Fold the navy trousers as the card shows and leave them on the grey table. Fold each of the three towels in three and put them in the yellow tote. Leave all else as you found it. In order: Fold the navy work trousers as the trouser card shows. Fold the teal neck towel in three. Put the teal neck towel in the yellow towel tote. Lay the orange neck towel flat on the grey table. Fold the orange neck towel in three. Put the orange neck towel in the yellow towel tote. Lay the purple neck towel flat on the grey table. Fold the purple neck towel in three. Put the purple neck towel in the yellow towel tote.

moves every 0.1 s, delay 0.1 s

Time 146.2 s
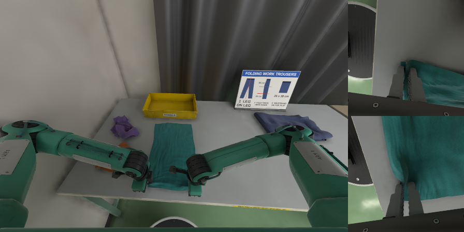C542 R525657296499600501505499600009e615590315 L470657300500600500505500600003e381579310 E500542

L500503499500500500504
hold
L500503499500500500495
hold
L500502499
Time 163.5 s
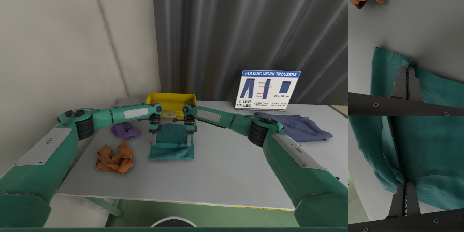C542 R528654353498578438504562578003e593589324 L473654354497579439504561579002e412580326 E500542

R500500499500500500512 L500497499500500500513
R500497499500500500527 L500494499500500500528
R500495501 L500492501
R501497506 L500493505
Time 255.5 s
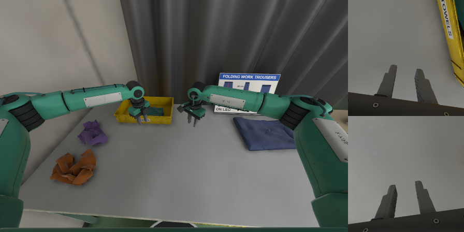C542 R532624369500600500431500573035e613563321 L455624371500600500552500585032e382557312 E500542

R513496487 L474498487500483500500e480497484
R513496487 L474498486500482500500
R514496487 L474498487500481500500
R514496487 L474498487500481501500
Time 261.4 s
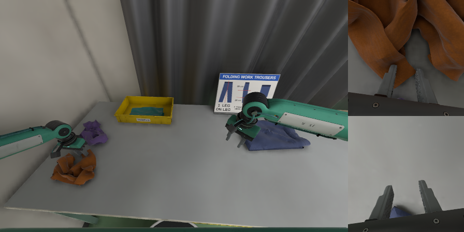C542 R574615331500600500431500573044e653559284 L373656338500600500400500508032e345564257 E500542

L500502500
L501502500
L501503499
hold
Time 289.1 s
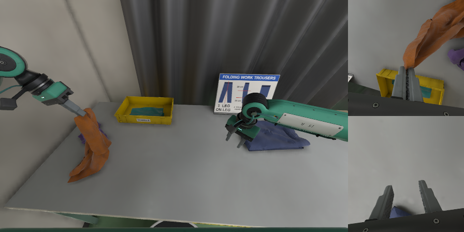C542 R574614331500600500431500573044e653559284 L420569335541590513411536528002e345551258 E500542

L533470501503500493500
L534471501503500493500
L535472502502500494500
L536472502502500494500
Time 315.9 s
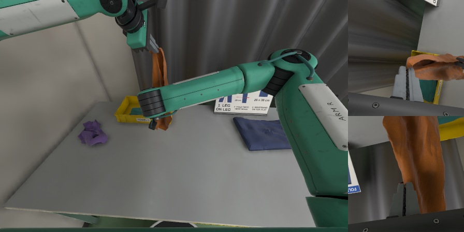C542 R495577366512550586401500513002e579532328 L487528373531567567497572430002e387510300 E500542

hold
hold
R503498499 L501500499500500501500
R506498499499498499500 L500500498500501501500
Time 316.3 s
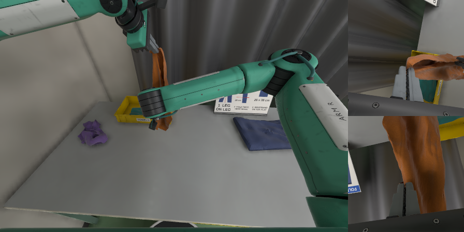C542 R496576366512550586401500513002e580532328 L487528373531567567496572430002e387510300 E500542

R509496499499497498500 L500500498500502501500
R512495499499496498500 L500500498500503502500
R515494499498494497500 L499501498501503503500
R518492500497493496500 L499502498501504504500
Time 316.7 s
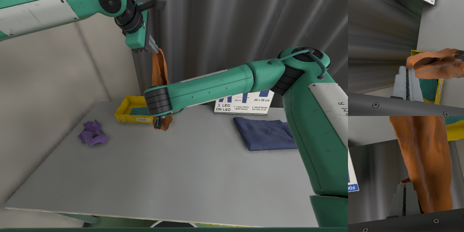C542 R500575366508552585400504507002e587530326 L486529373532568567491572431002e386511300 E500542

R520489500497492495500 L498503498501505504500
R521488500497492495500 L497503498501505504500
R521488500496491495500 L497503498501505505500
R519487501496491495500 L498503497501506505500
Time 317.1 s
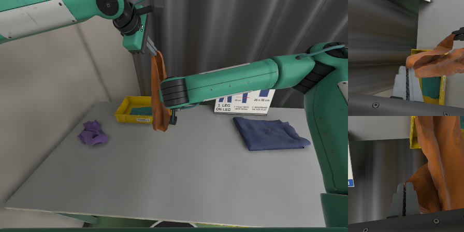C542 R509570367501556583401511494002e599526322 L485530372532569565482572433002e385512300 E500542

R518486501497491495500 L498503497501506505500
R516486500497491495500 L497503498501505505500
R515486500496492495500 L497503498501505504500
R513485501496492495500 L497503498501506504500
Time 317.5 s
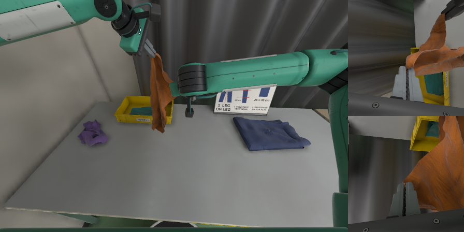C542 R516565367495560580404518480002e610524316 L484532372533570563471571436002e383514300 E500542

R511484501497491495500 L497503497501506505500
R510483501498490494500 L497503497501506505500e499500499
R510482501499489494500 L497503497501505505500
R510481501499490494500 L497503498501505505500
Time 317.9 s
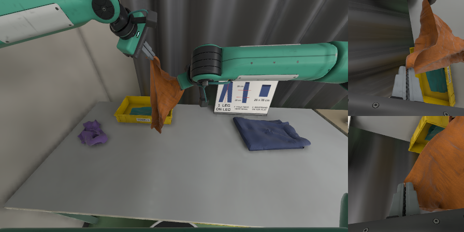C542 R521557368488564576411526464002e618522310 L482534371533572561460569440002e382514299 E500542

R509480501498490494500 L497503498501506505500
R508479502498490494500 L496503498501506504500
R507479502498490494500 L496503497501505504500
R506478502499490494500 L497503497501505505500
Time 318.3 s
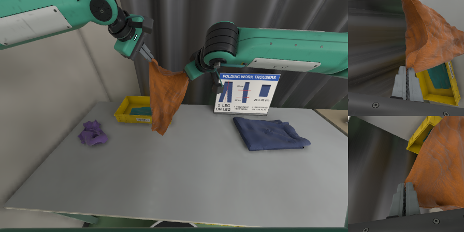C542 R524549369483567572418532452002e622519306 L481536371533573560452568444002e381515299 E500542

R505479501499491495500 L497503497501505505500
R505481501498492496500 L498503498501505504500
R503483501499493496500 L498502498500504503500
R501486501499494497500 L498501498500503502500
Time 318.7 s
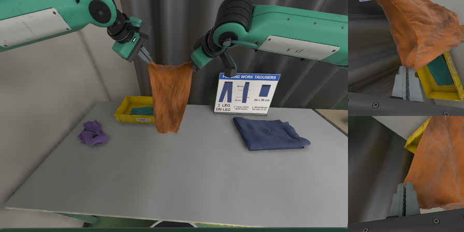C542 R526541370479570569428536441002e624518304 L479537371533574558444565449002e380516299 E500542

R500490500499496498500 L498500498501502502500
R500494499500498498500 L499500498
L500500498500501501500
R501498499
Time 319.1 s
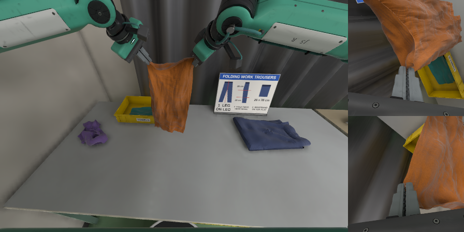C542 R526538371478571567431538438002e623517304 L479538370533575558442564450002e380516299 E500542

hold
hold
hold
hold
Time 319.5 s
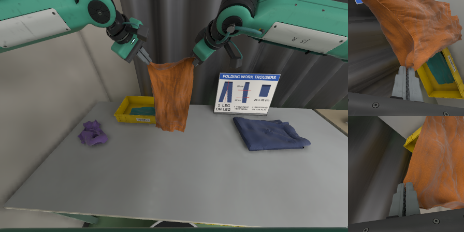C542 R526538371478571567431538438002e623517304 L479538370533575558441564450002e380517299 E500542

hold
hold
hold
hold
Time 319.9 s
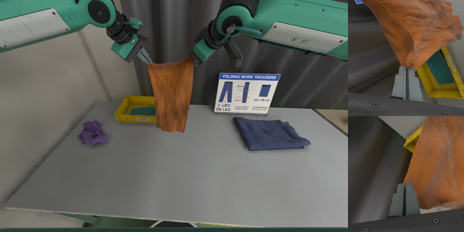C542 R526538371478571567431538438002e623517304 L479538370533575558441564450002e380517299 E500542

L500499499
hold
hold
hold
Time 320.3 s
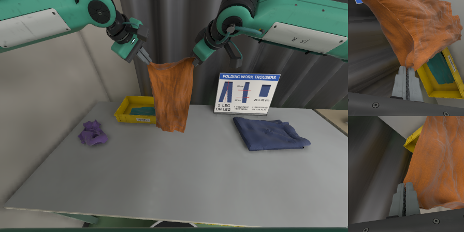C542 R526538371478571567431538438002e623517304 L479538370533575558441564450002e380517299 E500542

hold
hold
hold
hold
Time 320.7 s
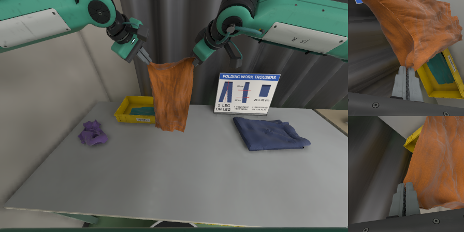C542 R526538371478571567431538438002e623517304 L479538370533575558441564450002e380517299 E500542

hold
hold
hold
hold
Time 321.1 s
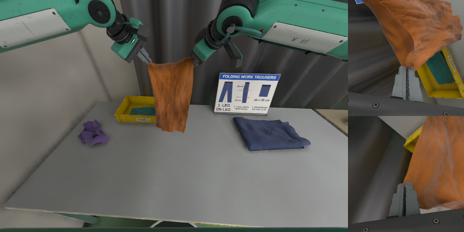C542 R526538371478571567431538438002e623517304 L479538370533575558441564450002e380517299 E500542

hold
hold
hold
R500499501 L500499501
R501499504500499500500 L499499504
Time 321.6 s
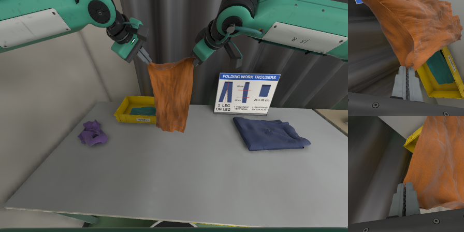C542 R526538371478571567431538438002e623517304 L479538370533575558441564450002e380517299 E500542

R502500508 L498499508
R502500511 L498499511
R502499513 L498499513501500499500
R503499514 L497499514e504501504
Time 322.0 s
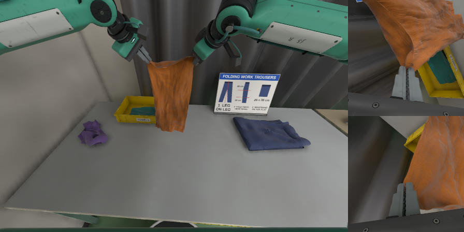C542 R526539375478571567431537438002e623518305 L478538375533575558441564450002e381518300 E500542

R503499514 L496499514
R503499514e496501504 L497498514
R503499515e496501504 L498499514
R503499514 L498499514
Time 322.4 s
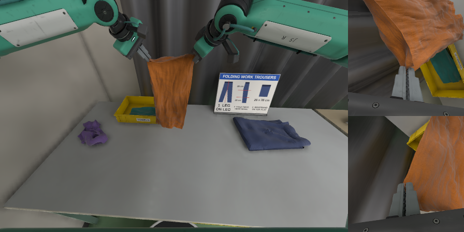C542 R528539382478571567431537438002e621519306 L477538382533574558442565451002e382518302 E500542

R503499513 L497499514
R502499512 L497499513
R501499509 L498499509
R501499505 L499499505
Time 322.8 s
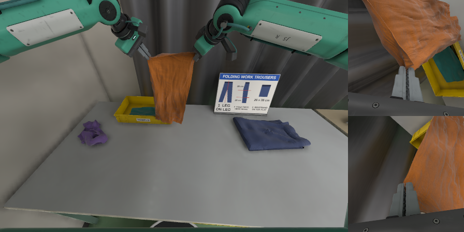C542 R529539388478571567431537438002e620520308 L476538388533574558442565450002e384519304 E500542

R501498501
hold
hold
hold
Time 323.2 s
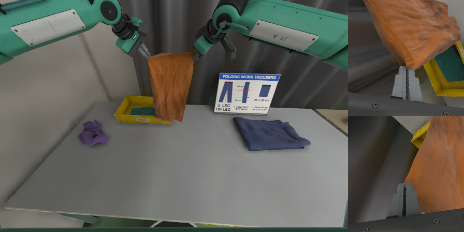C542 R529539389478571567431538438002e620520308 L475538389533574558442565451002e384520304 E500542

hold
hold
hold
hold
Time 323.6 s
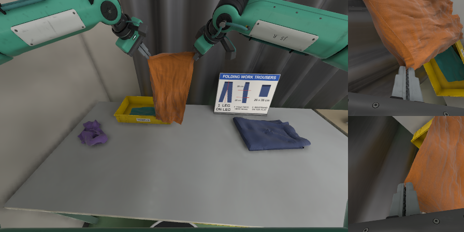C542 R529539389478571567431538438002e620520308 L475538389533574558442565451002e384520304 E500542

hold
hold
hold
hold
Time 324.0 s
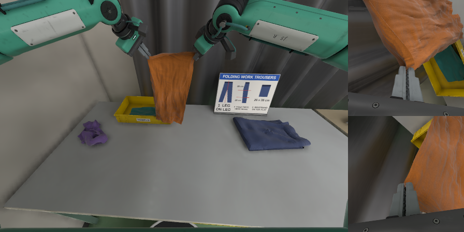C542 R529539389478571567431538438002e620520308 L475538389533574558442565451002e384520304 E500542

hold
hold
hold
hold
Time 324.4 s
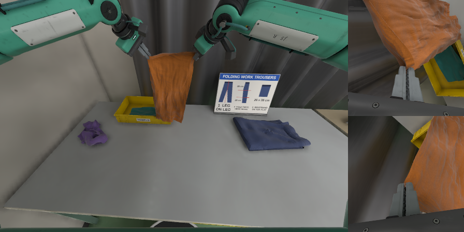C542 R529539389478571567431538438002e620520308 L475538389533574558442565451002e384520304 E500542

hold
hold
hold
hold
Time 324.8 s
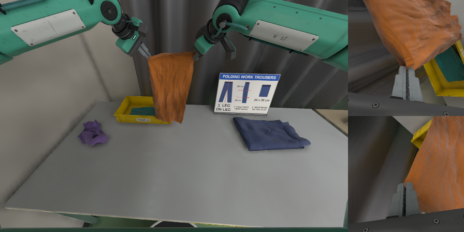C542 R529539389478571567431538438002e620520308 L475538389533574558442565451002e384520304 E500542

hold
hold
hold
hold
